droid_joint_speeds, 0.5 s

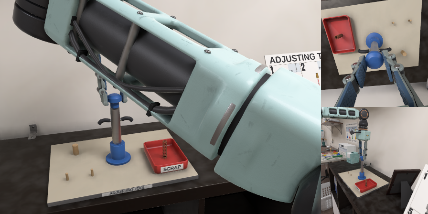R joints -44 70 -83 63 -111 -93 151, 641 126 198, 1 0 -100, -17 98 0, 36. Torso joints 322. Camera -97 190 466, 90 -22 -38, -25 -97 -1

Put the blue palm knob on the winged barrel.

[0.00, -0.02, 0.03, -0.01, -0.04, 0.02, -0.29, 0.64, 0.000]
